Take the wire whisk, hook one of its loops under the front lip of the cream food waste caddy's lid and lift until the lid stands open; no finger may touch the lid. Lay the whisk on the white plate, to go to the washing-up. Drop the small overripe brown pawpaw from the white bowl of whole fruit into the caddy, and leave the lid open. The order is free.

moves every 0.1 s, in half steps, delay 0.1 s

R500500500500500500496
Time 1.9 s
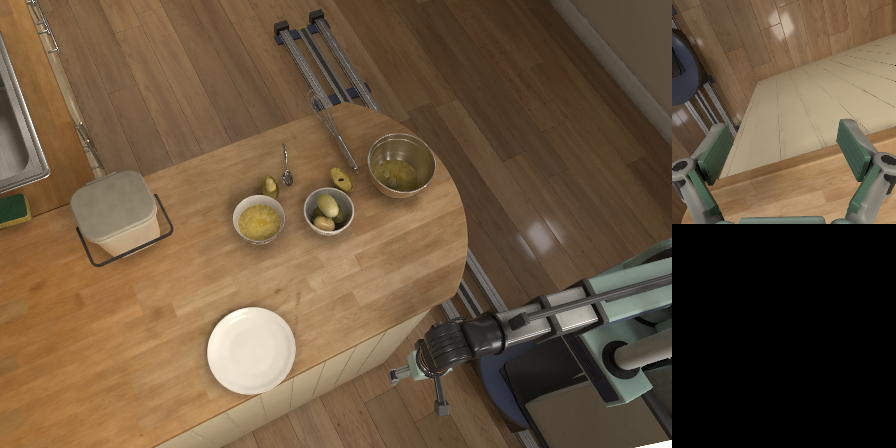C565 R575806299495600493402494480096e601754311

R510496510496500498500
R523490525488502494488
R545482547476502489500
R564472568466504487492
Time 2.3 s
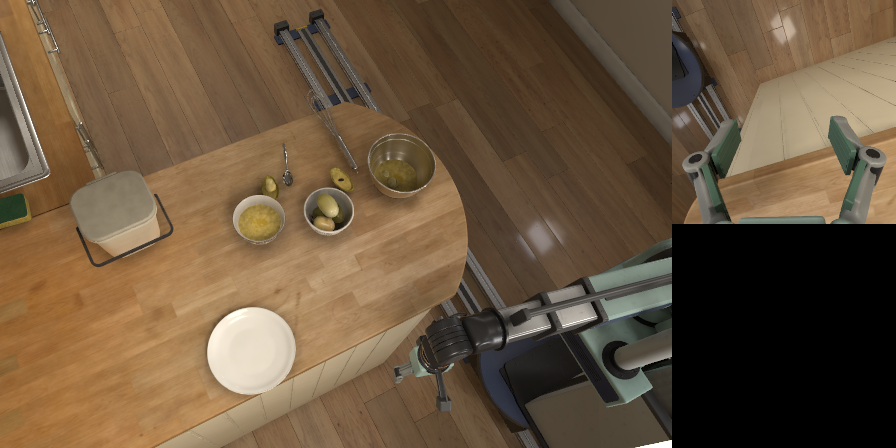C565 R577806301497599489402495481084e602754313

R580466584456504485500
R590460594450506485491
R593458598448506485500
R595456601446506489493
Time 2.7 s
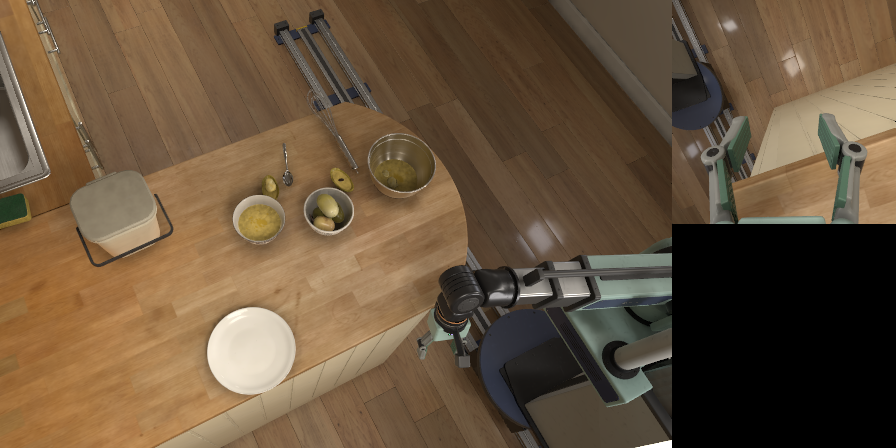C565 R590800315504594466401499484066e610752334

R593458598448506491500
R590460594450506495497
R578464582456506497500
R562470566464506499500
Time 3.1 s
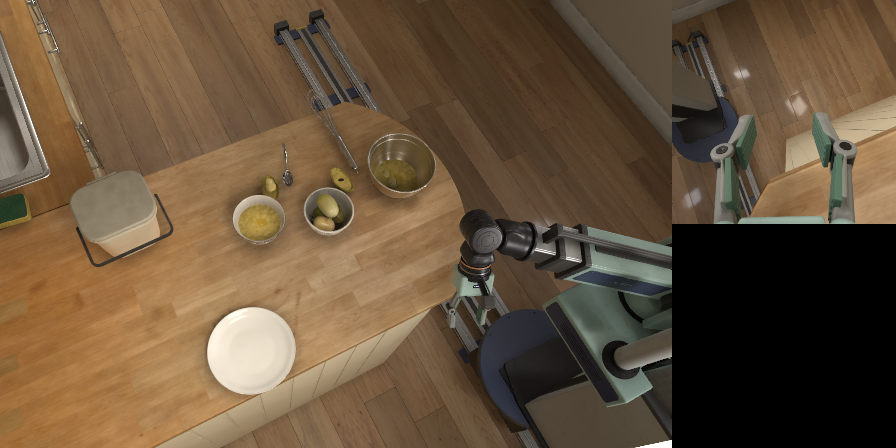C565 R604793330507580441401499488056e623754359

R543480545474504499500
hold
R510496510494500500500
hold
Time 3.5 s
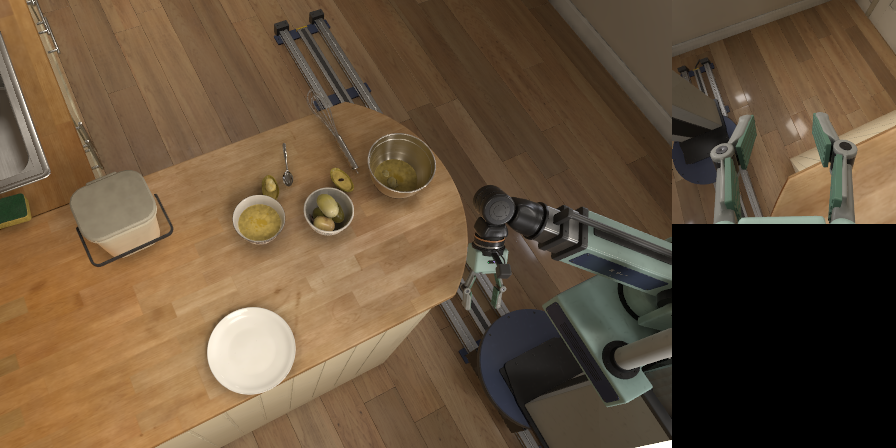C565 R611790338505571430400498491056e632756372

hold
hold
hold
B505500500
B512500500
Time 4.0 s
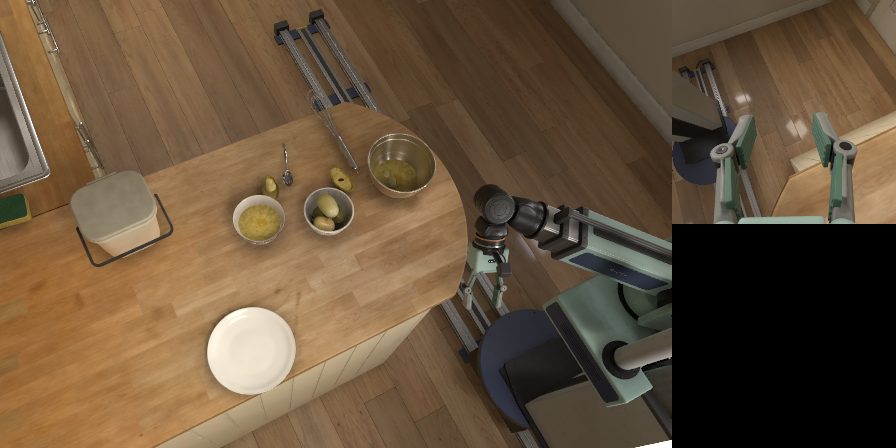C565 R611790338505571430400498490056e632756373

B520501500
B528501500
B536500500
B543501500
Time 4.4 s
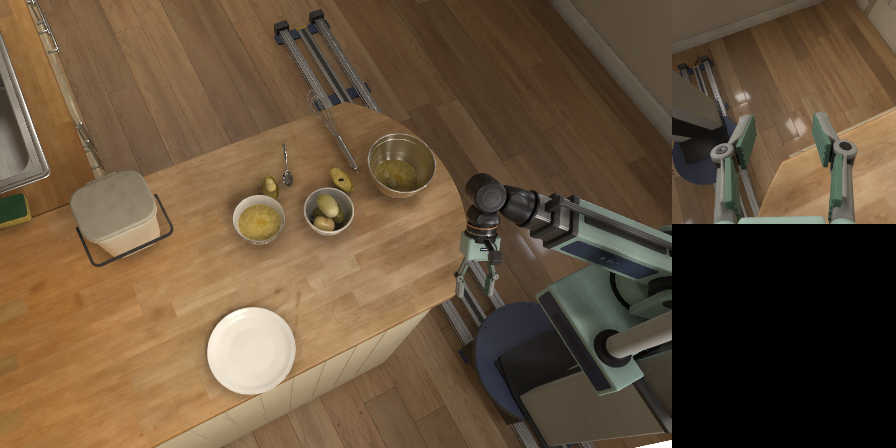C565 R607790346505571430400498490056e628756380

B549501500
B554501500
B559502500
B563501499
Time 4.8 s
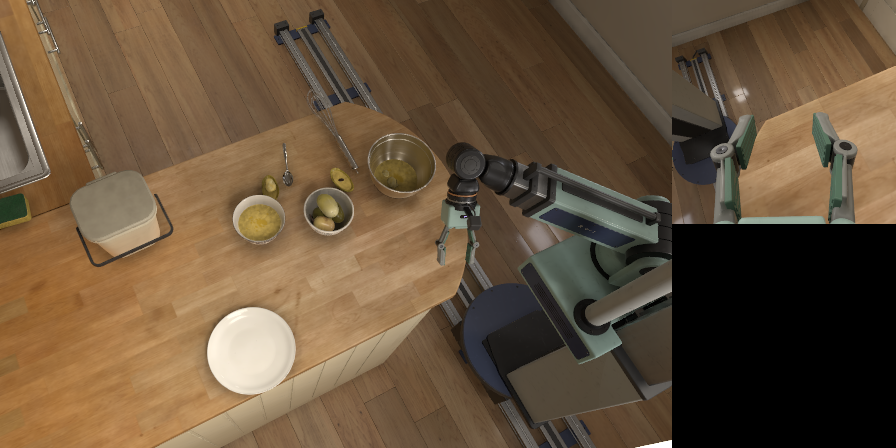C565 R597790366505571430400498490056e619756398

B567501499
B570502500
B571502500
B571501500
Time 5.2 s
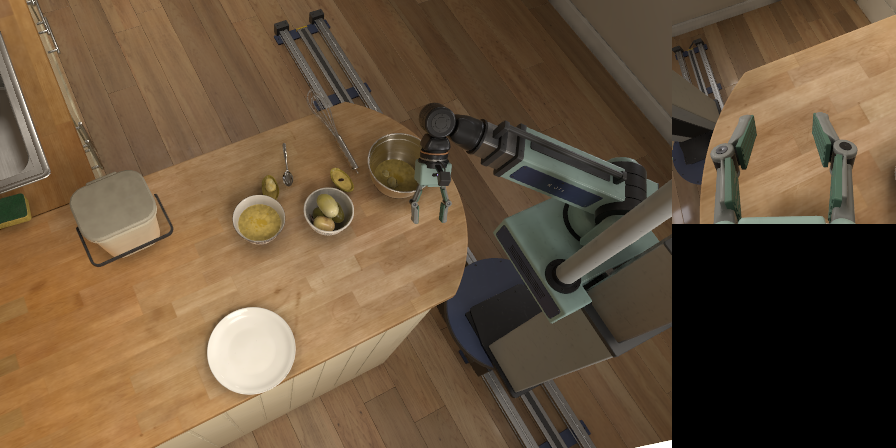C565 R583790392505571430400498490056e605756423

B571501500
B570502500
B568502500
B565501500
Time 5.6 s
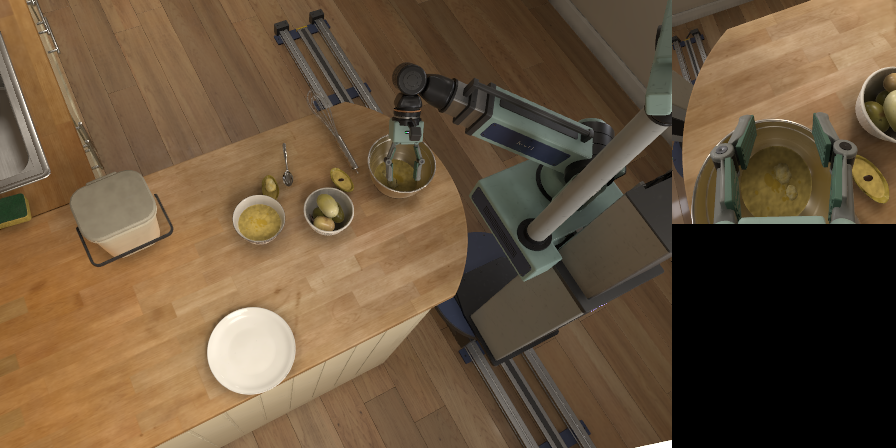C565 R569790419505571430400498490056e591756451

B562501500
B557502499
B551501499
B545501500
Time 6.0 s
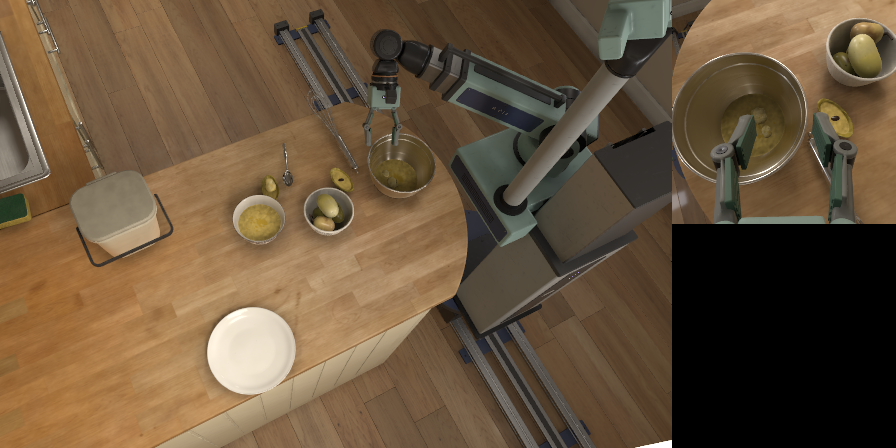C565 R556790443505571429400498491056e579756475

B539501500
B532501500
B524501500
B516500500
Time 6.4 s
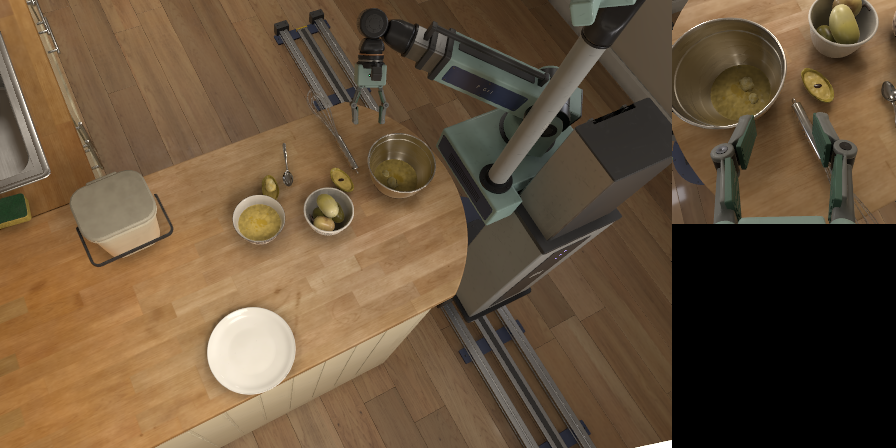C565 R549790457505571429400498491056e571756490

B508500500
B506500505
B515500517
B530501532
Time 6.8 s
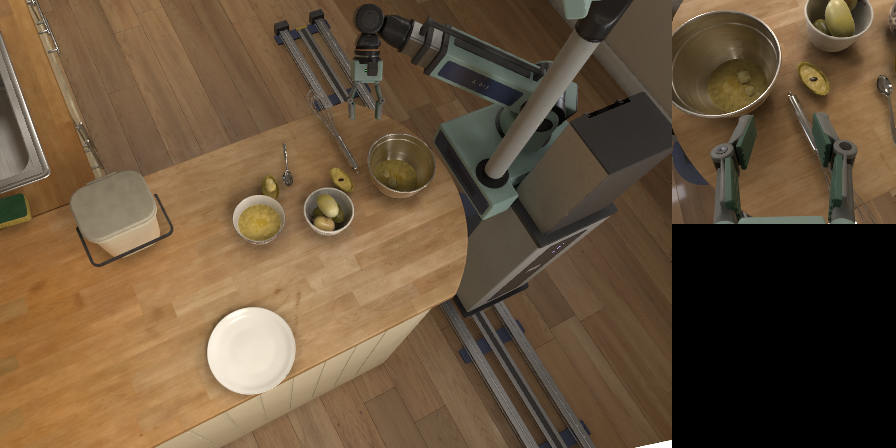C565 R548790459506571430401498489056e568756494

B544500546
B553498557
B559497563
B559494563
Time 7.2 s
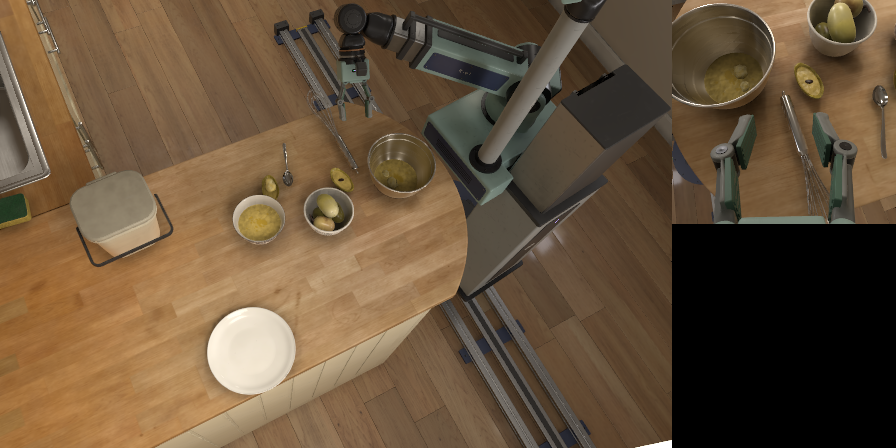C565 R541790459516571431403498475056e557756496

B554491559
B545491550
B534492538
B519494522
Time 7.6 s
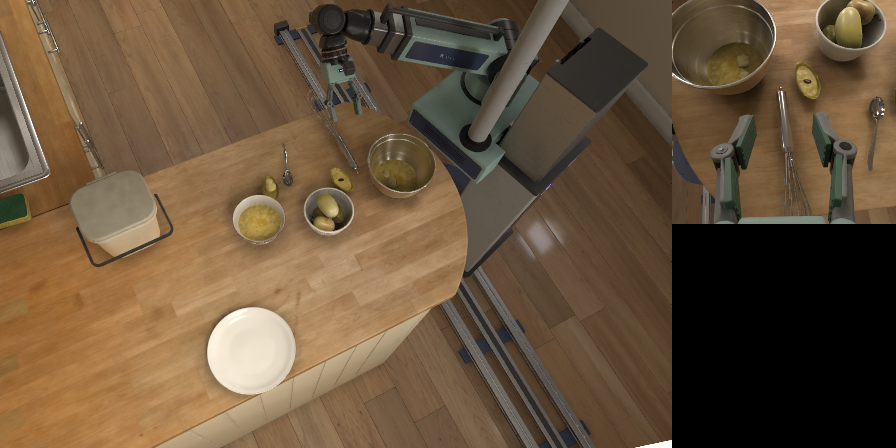C565 R535790459527571435409498459056e545756498

hold
hold
hold
hold
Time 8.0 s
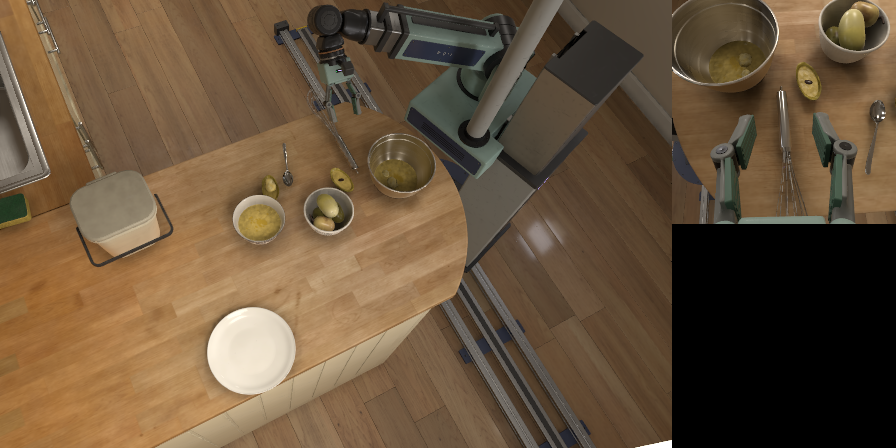C565 R535790459529571436410498457056e542756499

hold
R500520498
R502540496500498500497
R504566492500496498500
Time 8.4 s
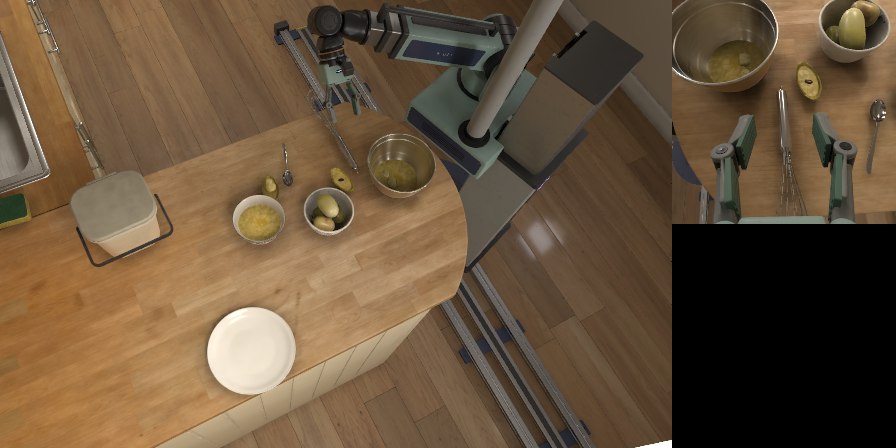C565 R535791459529571435410498457056e542756499

R504582490502494498500
R504594488502494498500
R504598488502492498494
R506592488
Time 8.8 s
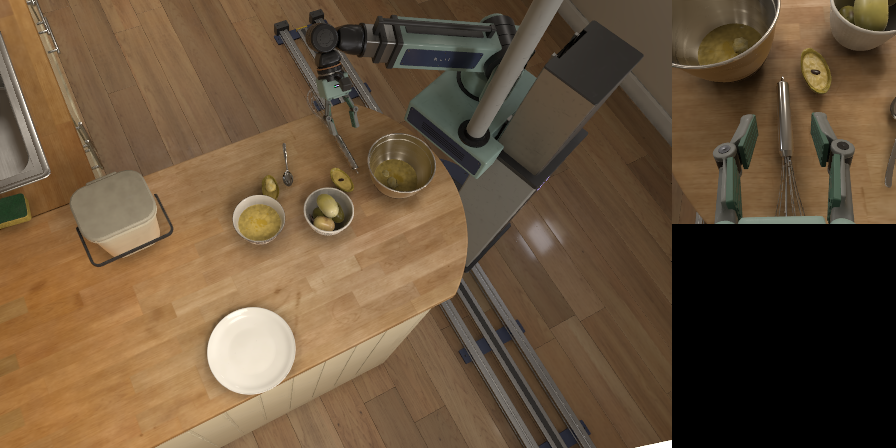C565 R535804457532571437411499454049e542766497

R506582488502496498494
R506570488502498500500
R506556490
R504536492
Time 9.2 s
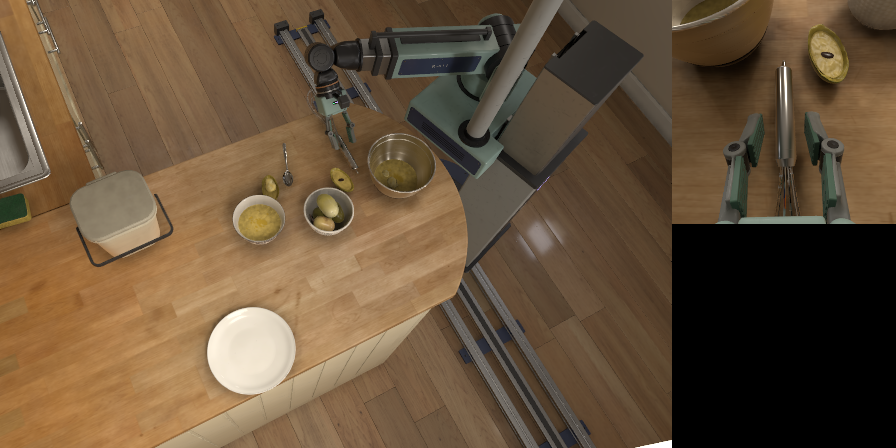C565 R536817455534571438412500452040e542777495

R502518496
R500506498500500500500
R500502500500500500460
hold
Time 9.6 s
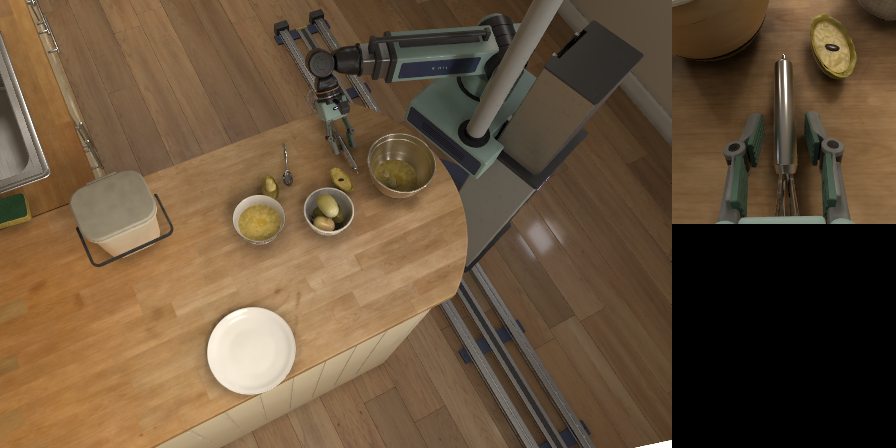C565 R537821455534571438412500452040e542780494

hold
hold
hold
hold
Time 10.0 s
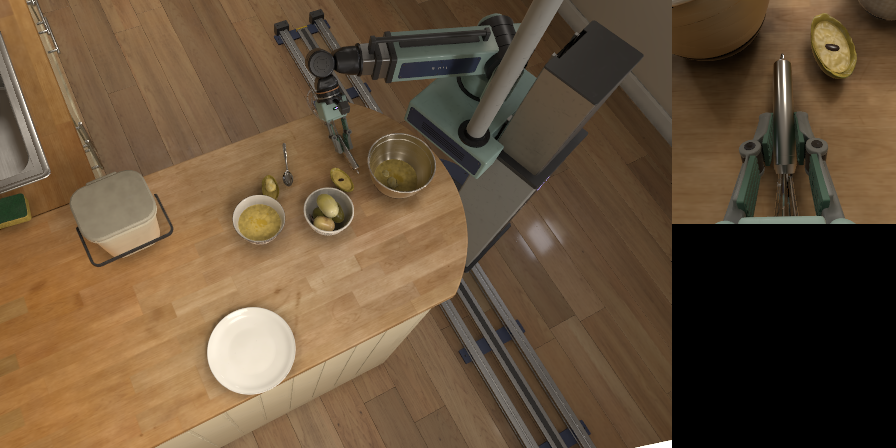C565 R537821455534571438412500452019e542780494

R500474500
R494446500500498502500
R472414499502496512500
R442400496503490526500
R400414495507484542500
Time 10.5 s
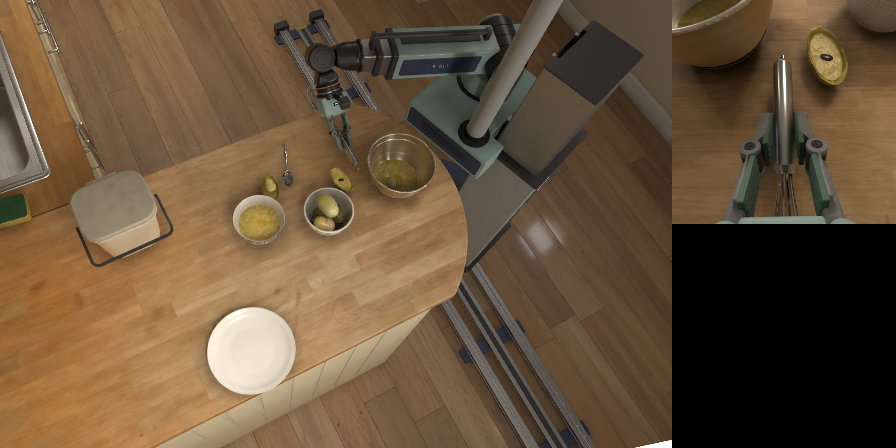C565 R536814455533572439413499451019e541775494

R368440495511478556500
R346464494514472562500
R336478494516468566500
R332486494520464565500
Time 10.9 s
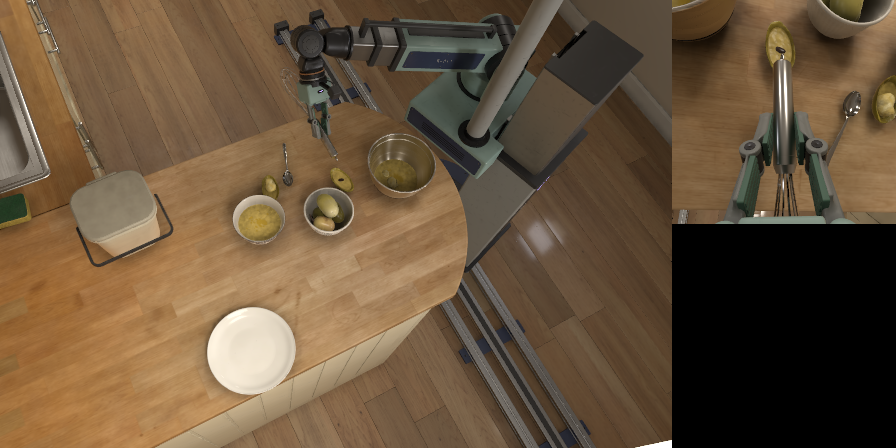C565 R517803454519581445421479442019e531761490

R332488494524462565500
R334490494528460563500
R334490494530458561500
R336490494533456557500
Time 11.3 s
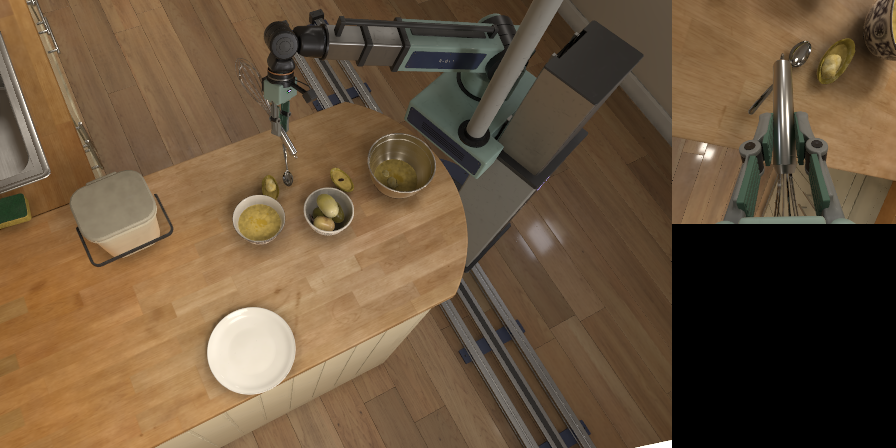C565 R491801453498590457446463424019e515754483

R336492494537454553500
R338494494539454551500
R340498494541452547500
R344502494543452545500
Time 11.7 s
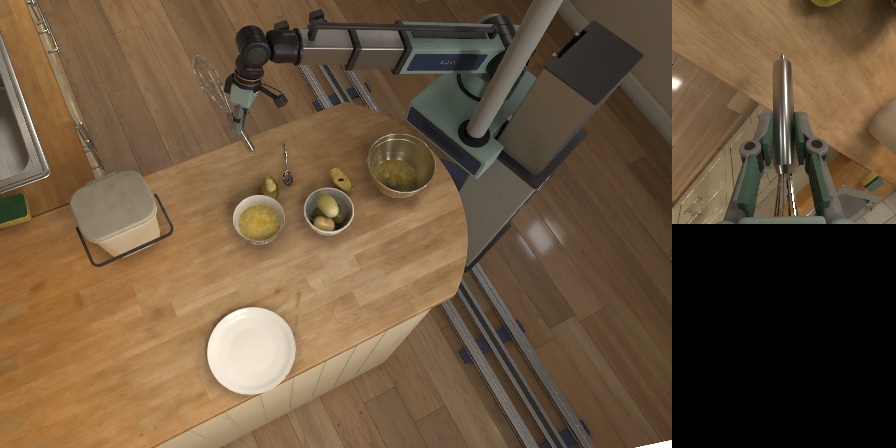C565 R464799452479594472478468408019e500751474

R346506494547452541500
R348510494549450539500
R350516494551450535500
R352522494553450531500
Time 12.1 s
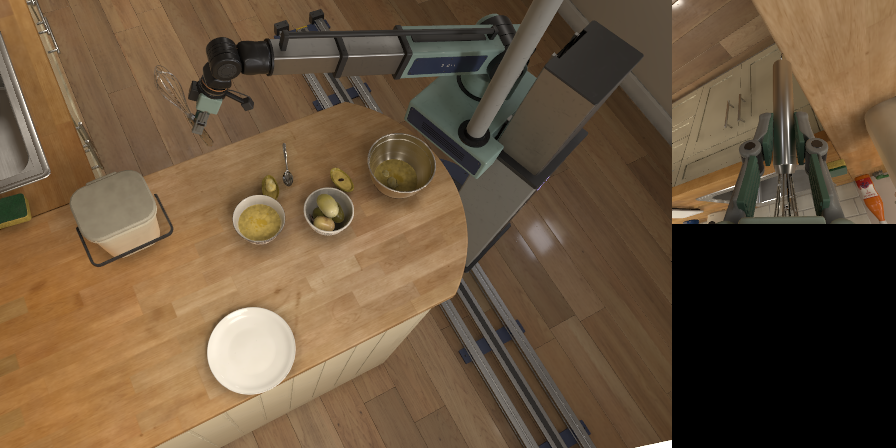C565 R440800451463592487509490401019e484752465

R356526494553450529500
R360536494555450525500
R364544496557450523500
R368554497558452520500
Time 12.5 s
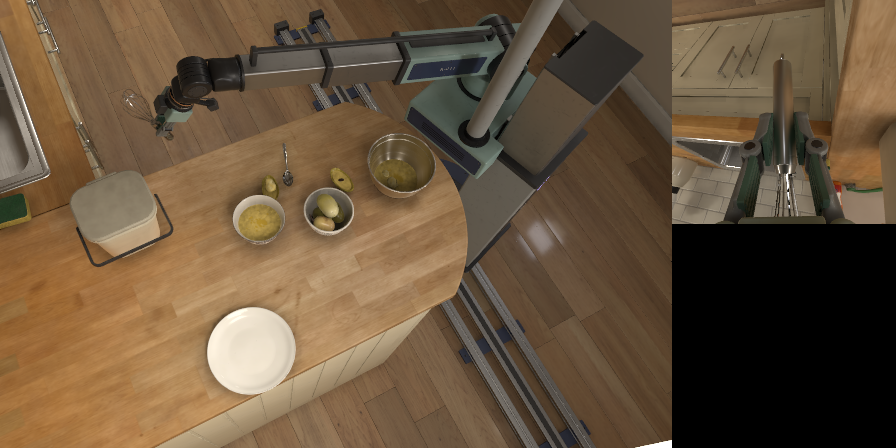C565 R416803450450586501535522409019e468757457

R370562495560452518500
R374566495560452514500
R380570489560452512500
R405574478552458509500
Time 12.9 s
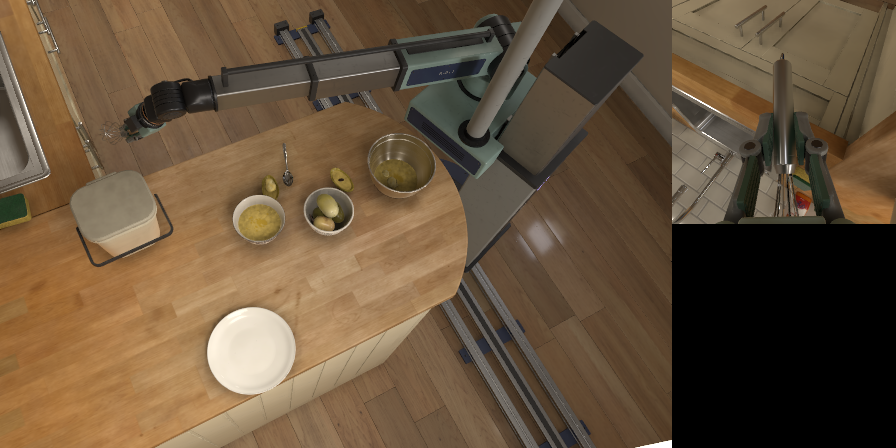C565 R395812449439578513553552433019e453769450

R435576462542466507500
R473570451528478505500
R501558450
R511538466
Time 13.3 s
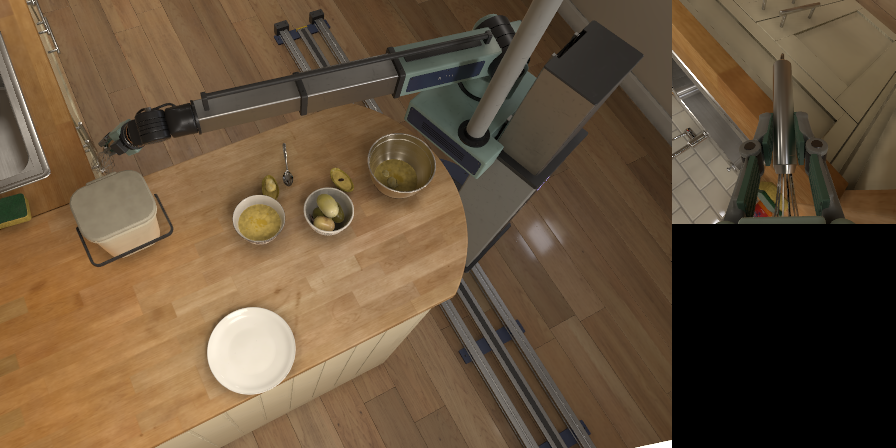C565 R382824444433572519562568461019e444782442

hold
hold
R502502498
hold
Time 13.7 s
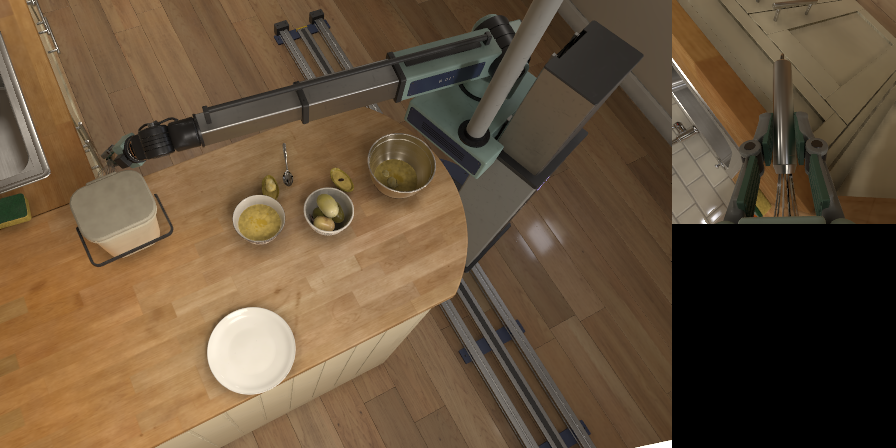C565 R383828440432571520562570464019e445787438

hold
R504452492
R506404486
R513366478
R515362476
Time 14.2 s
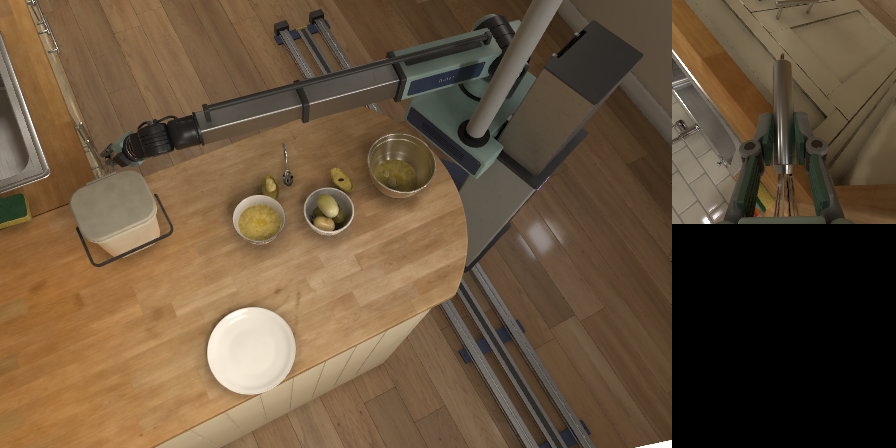C565 R384823439432571519562569464019e446782437

R511400480
R506442488
hold
hold
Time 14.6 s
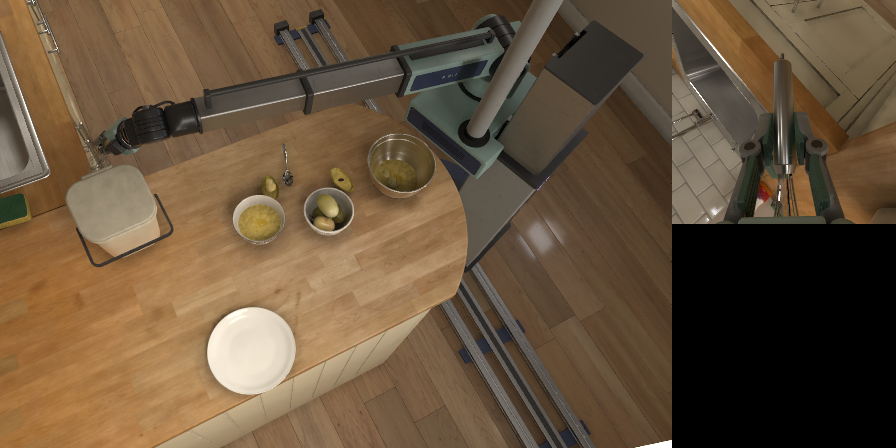C565 R386805436432571520562569463019e447766434

hold
hold
R504474496508496498500
R508446490516492494500
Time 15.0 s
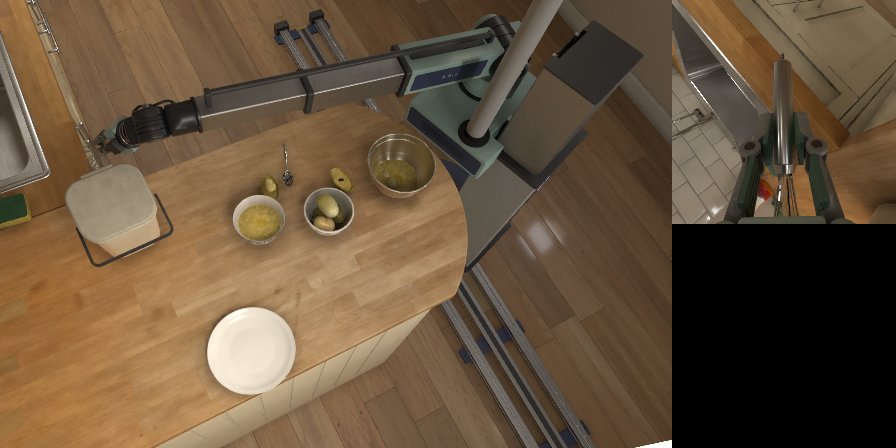C565 R386804436432571520562569463019e448766434

R514416482524488491500
R521400477530486487500
R525394467532484485500
R529394459534484483500
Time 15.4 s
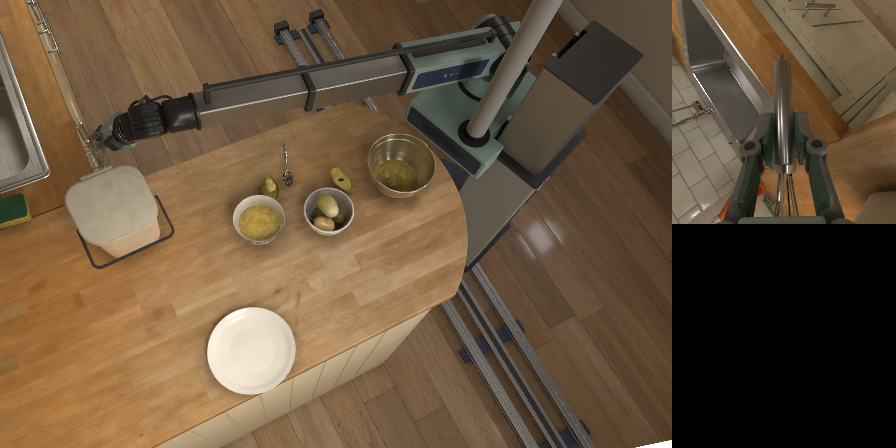C565 R388794433434571524567570475019e448756430

R533404453533486481500
R535416449533486481500
R535430447531488479500
R533442447529488481500
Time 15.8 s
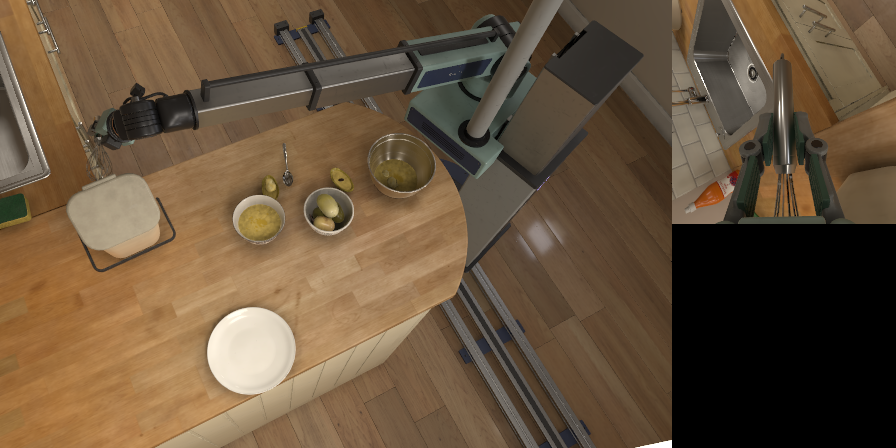C565 R393778427439573532575566494019e449741419

R531456449525490481500
R527466455520492483500
R527474457518494484500
R523480461516494486500
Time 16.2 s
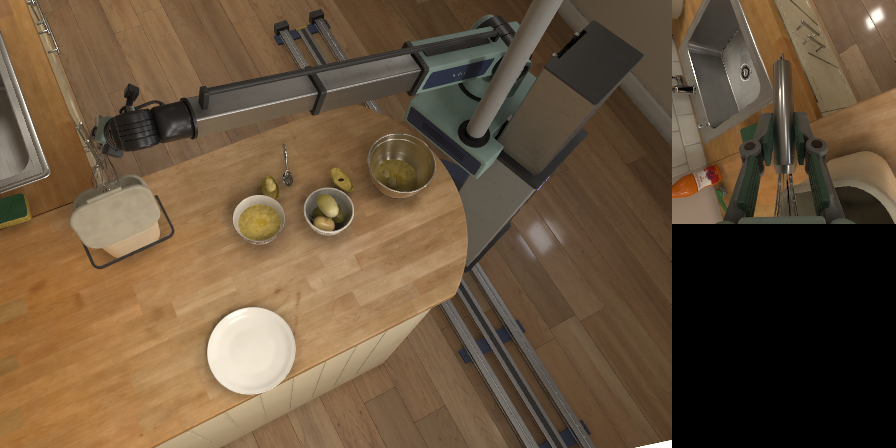C565 R398770418445574539582557507019e451733408

R517486472
R508492484506498494500
hold
hold
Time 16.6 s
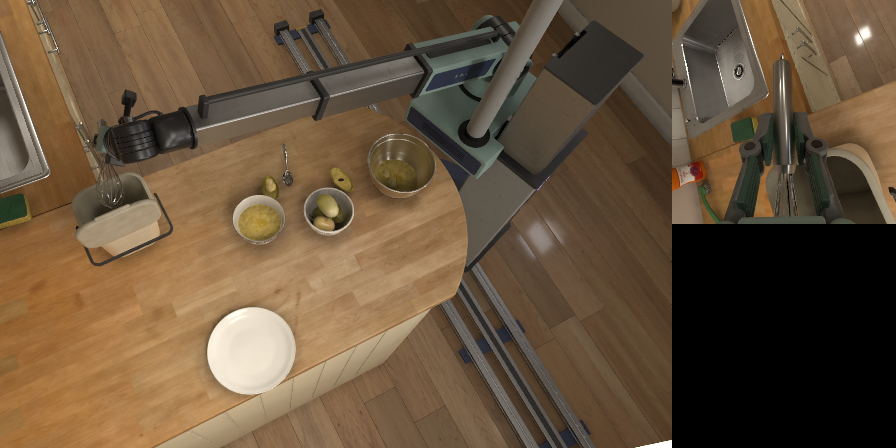C565 R401767413448574543585552513019e452731401

hold
hold
hold
R500478518502498512500
R501454530503496524500
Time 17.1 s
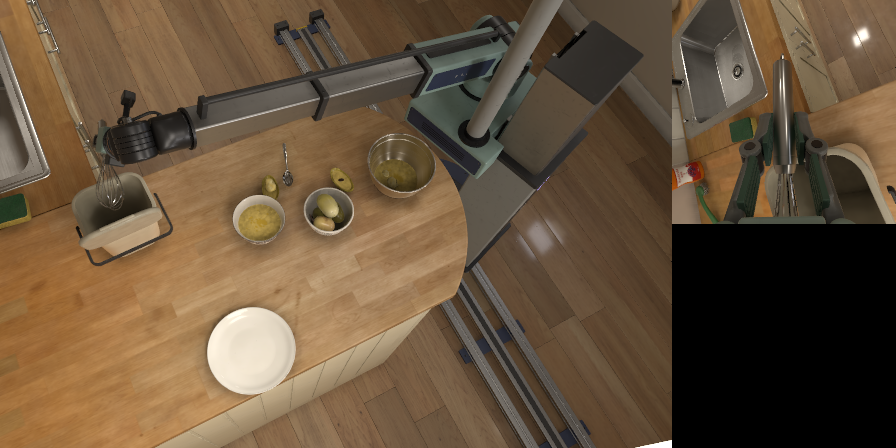C565 R401767413449574543585551514019e451730401

R509414526507488542500
R520382507511480554500
R531362475512474562500
R539354449512470562500
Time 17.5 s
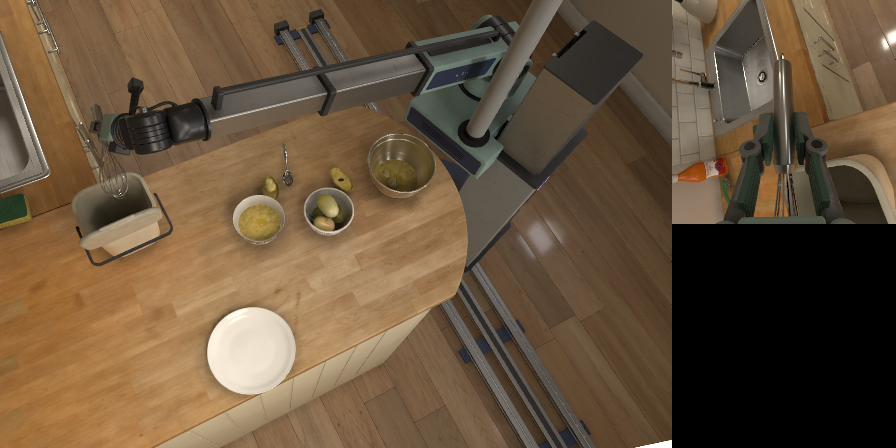C565 R402756417434562542573565519019e460727405

R544352433512468562500
R546350425514466560500
R548354421516464560500
R550360417518460558500
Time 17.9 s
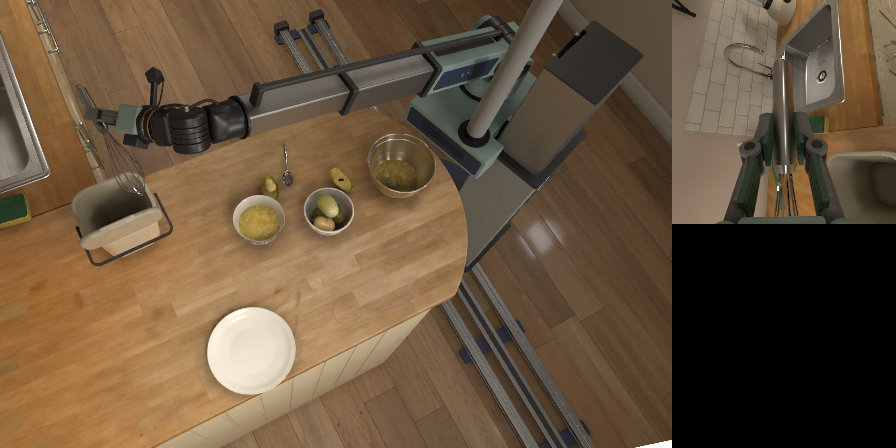C565 R408733408411533532543583534019e478721403

R556382409523456557500
R563408402529454555500
R569444392533450551500
R573476386537448547500
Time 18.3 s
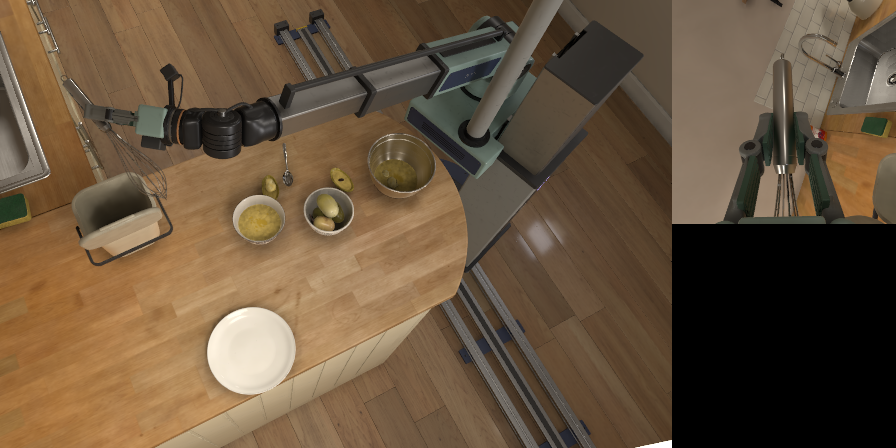C565 R417712394401500512506586550019e492720401

R575508382541446541500
R575536382545446537500
R577562380547446529500
R577584380549446523500
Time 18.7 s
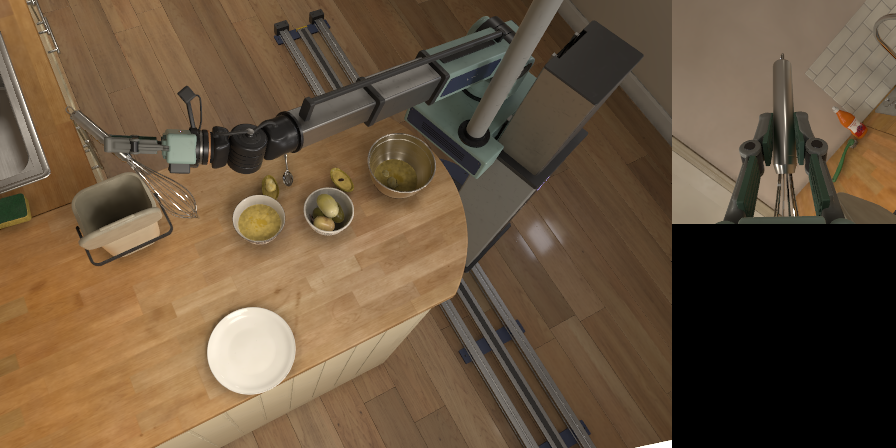C565 R428710376405477481470571564019e501731401

R575598384552446517500
R573610388552448511500
R565612400548454507500
R558610409546458505500
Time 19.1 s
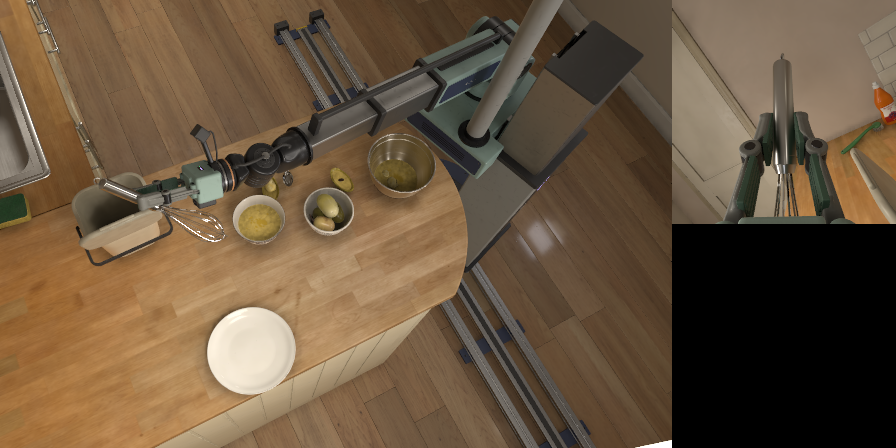C565 R441724357418476448443547567019e506743402

R556610413544462501500
R556620413546462499500
R560628410548462497500
R560632410550460495500
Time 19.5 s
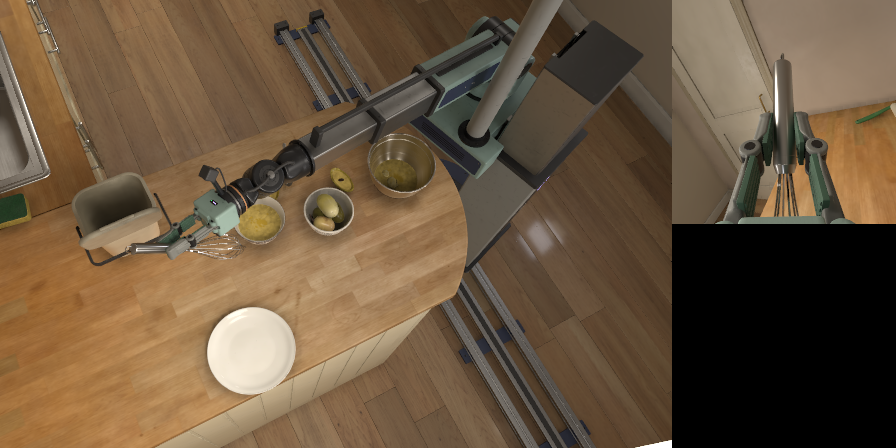C565 R451742342433490427428529563019e508752400

R562634410552460493500
R562632410552462493500
R562632410554464491500
R562632410554466491500
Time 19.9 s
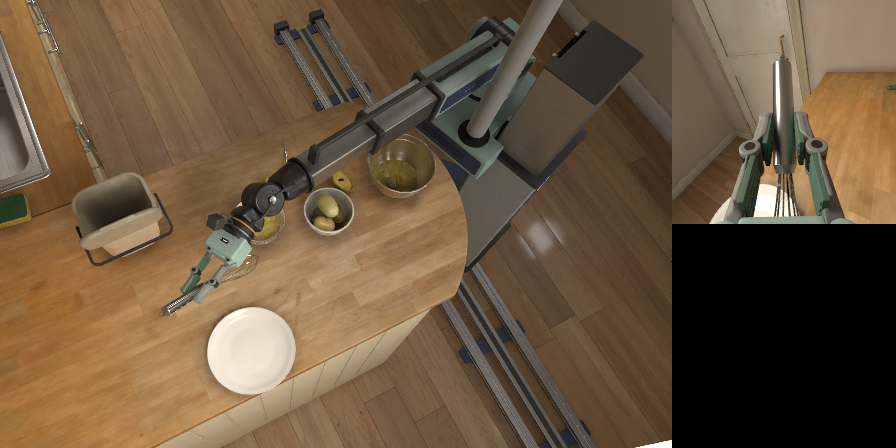C565 R460763327450514415416515552019e507758392

R562632410556466489500
R562632412558468490500
R562632414558470490500
R560632418558472492500
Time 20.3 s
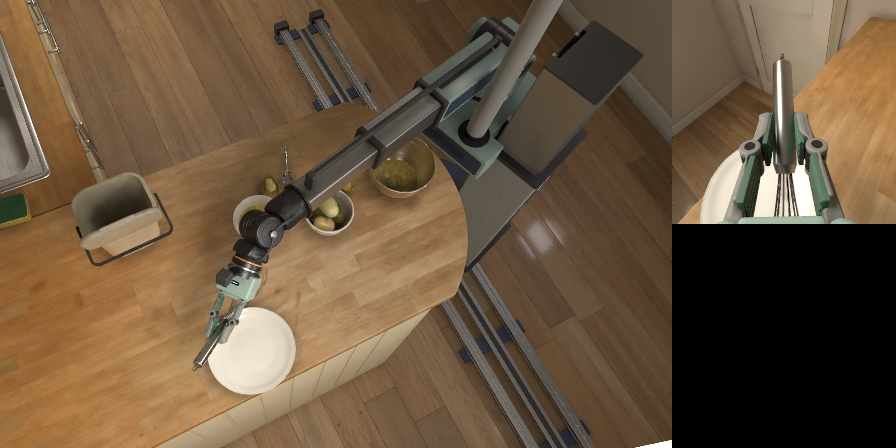C565 R471785312468542415408506538019e506763378

R552622429550476491500
R539608449538482495500
R525594469524490497500
R512580484514494498500
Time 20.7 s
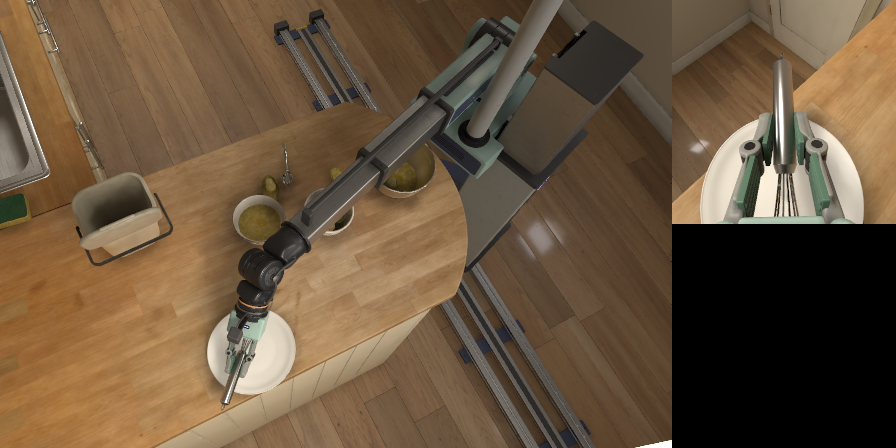C565 R479805300481566427403501526019e506768361

R506558492506498498526
hold
hold
R500504500
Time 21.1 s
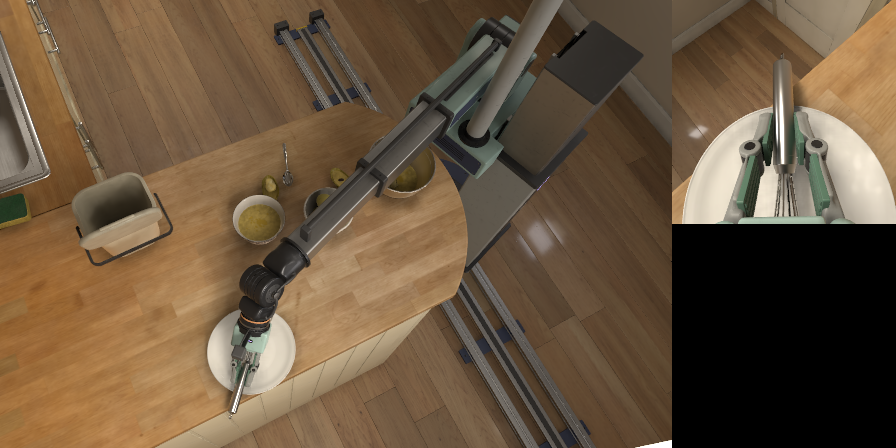C565 R481816298483570431403500524021e507776357

hold
hold
hold
hold
R502476504
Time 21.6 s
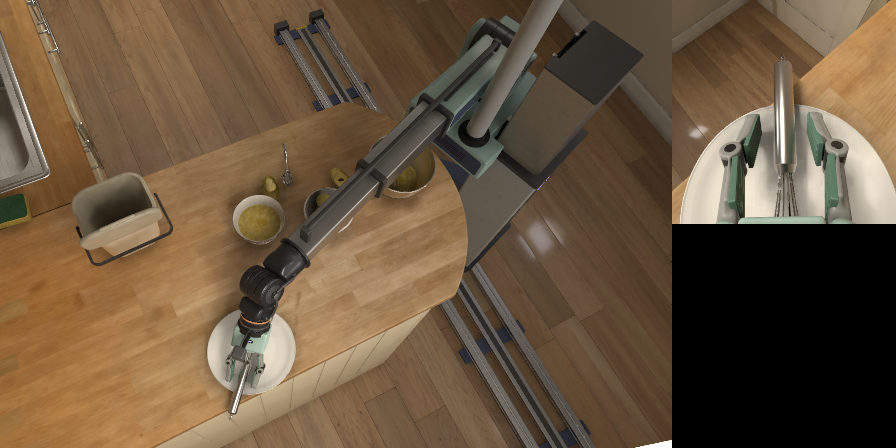C565 R481816298483570431403500524045e506776357

R504448510
R511416528
R521400551500500500503
R534408581500500500503
